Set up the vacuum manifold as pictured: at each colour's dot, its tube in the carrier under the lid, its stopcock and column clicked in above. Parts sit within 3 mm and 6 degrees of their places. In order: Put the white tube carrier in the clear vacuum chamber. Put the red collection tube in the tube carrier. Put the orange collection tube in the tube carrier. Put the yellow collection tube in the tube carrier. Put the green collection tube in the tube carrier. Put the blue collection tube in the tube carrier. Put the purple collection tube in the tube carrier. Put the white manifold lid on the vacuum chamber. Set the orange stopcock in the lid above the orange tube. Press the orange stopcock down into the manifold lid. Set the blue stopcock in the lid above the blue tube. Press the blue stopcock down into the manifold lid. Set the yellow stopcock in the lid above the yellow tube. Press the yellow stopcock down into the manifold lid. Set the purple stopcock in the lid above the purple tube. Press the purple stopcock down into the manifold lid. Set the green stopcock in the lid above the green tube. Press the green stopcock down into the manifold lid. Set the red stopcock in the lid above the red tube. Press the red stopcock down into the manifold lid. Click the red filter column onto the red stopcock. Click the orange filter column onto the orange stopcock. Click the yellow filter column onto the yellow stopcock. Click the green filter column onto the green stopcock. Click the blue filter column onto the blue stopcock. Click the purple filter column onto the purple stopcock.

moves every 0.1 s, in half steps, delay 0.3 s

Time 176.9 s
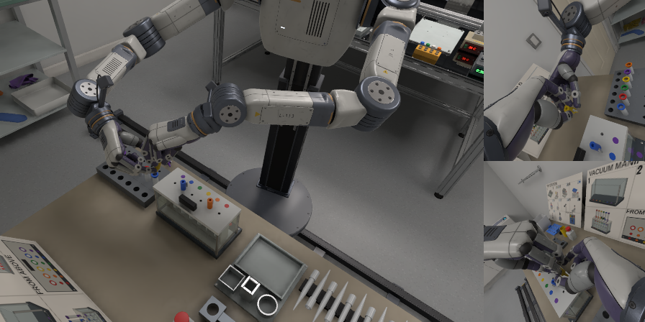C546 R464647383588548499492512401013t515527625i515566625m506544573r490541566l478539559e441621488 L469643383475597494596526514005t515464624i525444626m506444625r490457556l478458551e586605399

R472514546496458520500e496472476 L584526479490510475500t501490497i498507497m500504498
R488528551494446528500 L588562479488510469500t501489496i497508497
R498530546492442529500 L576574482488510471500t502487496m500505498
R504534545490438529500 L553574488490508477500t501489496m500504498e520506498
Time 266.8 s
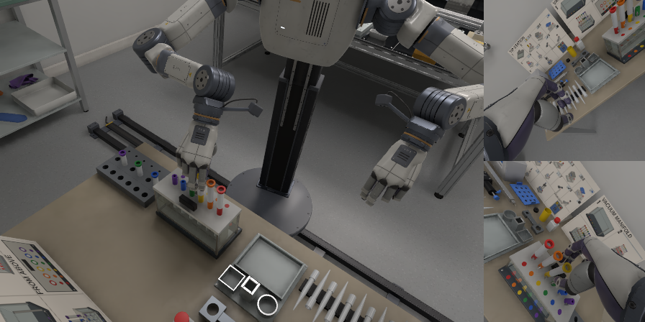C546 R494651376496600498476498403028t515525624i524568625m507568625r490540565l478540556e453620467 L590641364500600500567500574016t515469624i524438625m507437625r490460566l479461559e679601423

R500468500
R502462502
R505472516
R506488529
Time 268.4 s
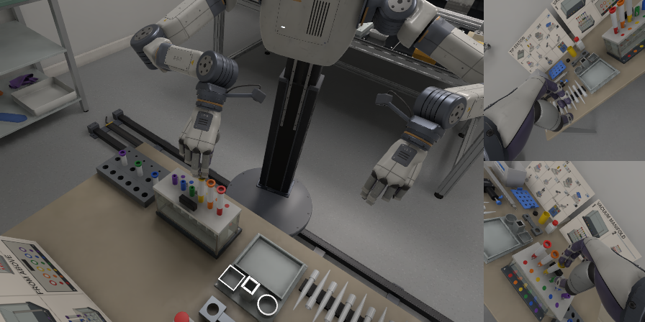C546 R495644380496600496477495403026t515525625i524567625m506567624r490540566l478540559e451618468 L591640364500600500567501574016t515469624i524438625m507437625r490460566l479461559e679601423

Ri500502500m500500499
Ri500500499m500499499
R502498500i500499499
hold
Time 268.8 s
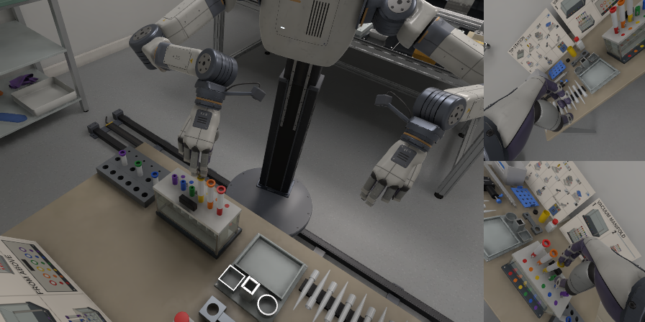C546 R494643381496600498476497403029t515525625i524569626m506570627r490540566l478540559e451617468 L590641364500600500567500574016t515469624i524438625m507437625r490460566l479461559e679601423

hold
R473494516t500496500i500503500m500504500
R447492536
R422506552i500503500
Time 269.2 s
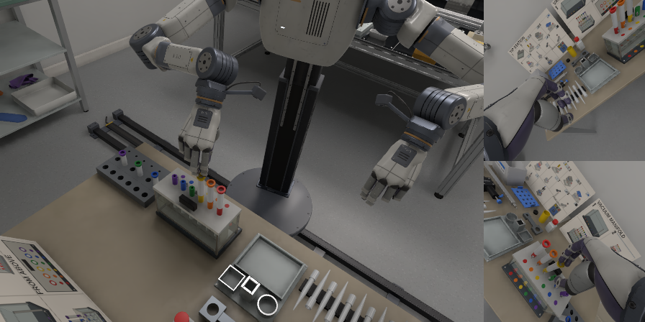C546 R495643381496600498476498403028t515525625i524569625m506569626r490540566l478540559e451617468 L590640364500600500567500574016t515469624i524438625m507437625r490460566l479461559e679601423

R415528559502500498500
R409544561e446496598
R411552559502498496500
R413556557
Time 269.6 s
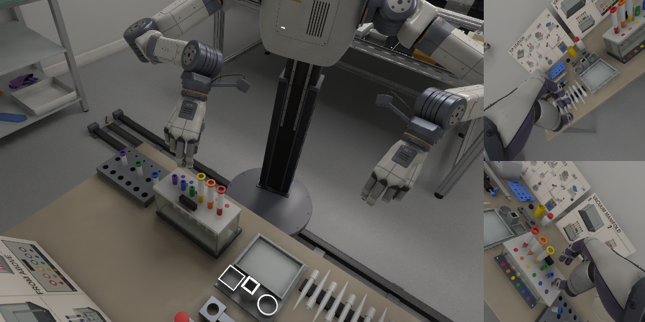C546 R484643388496600498476498403036t515522625i524572625m506573626r490540566l478540559e445617476 L590641364499600500567501574016t515469624i524438625m507437625r490460566l479461559e679601423

R417558557
R417560555500500498500
R417564555
R419570554500500498500
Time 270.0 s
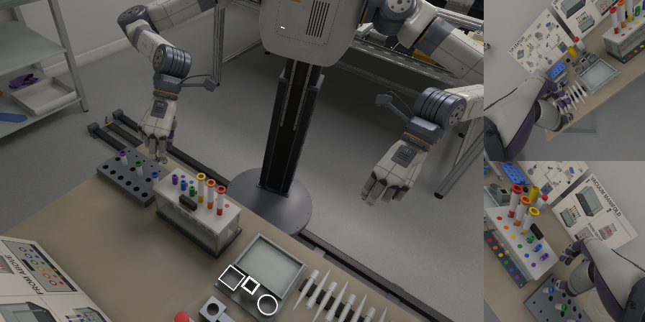C546 R466654400498600500477499403036t515522625i524572625m506573626r490540566l478540559e435616496 L590641364499600500567501574016t515469624i524438625m507437625r490460566l479461559e679601423

R428572548500498498500
R445566536
R466552523
R485530511
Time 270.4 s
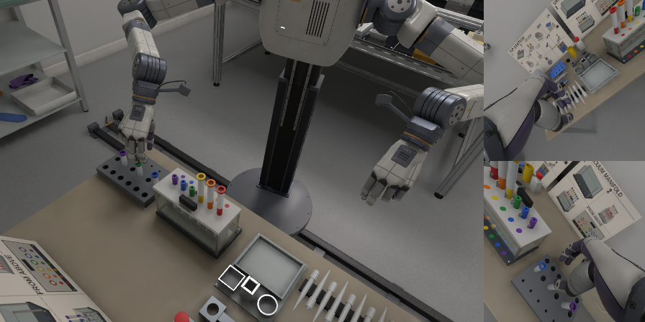C546 R450667411500600500477500403036t515522625i524572625m506573626r490540566l478540559e431613513 L590641364500600500567501574016t515469624i524438625m507437625r490460566l479461559e679601423

R494512503
hold
hold
hold
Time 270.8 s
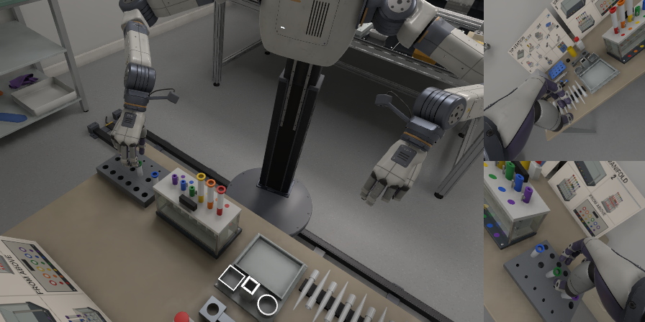C546 R444676416500600500478500402036t515522625i524572625m506573626r490540566l478540559e431612519 L590641364500600500567500574016t515469624i524438625m507437625r490460566l479461559e679601423

R500520500t500506500i500495500m500494500
R500540500e504510494
R502548502t500506500i500495500m500494500
R500538500t500505500i500494500m500494500
R500522500t500505500i500495500m500494500
